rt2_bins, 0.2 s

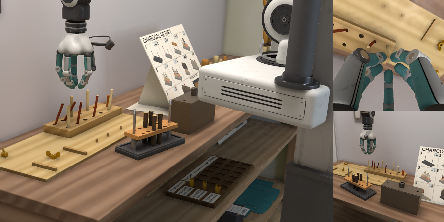R 661 129 174, -1 0 -100, 29 96 -1, 23, tips 0 -20 147, 18 -6 147, 11 16 147, -11 16 146, -18 -6 146. Base. Camera -531 1188 580, 60 -75 -29, -77 -64 6

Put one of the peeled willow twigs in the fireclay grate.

0 138 134 120 128 129 125 218 128 128 128 128 128 128 128 128 128 128 128 128 128 128 128 128 128 128
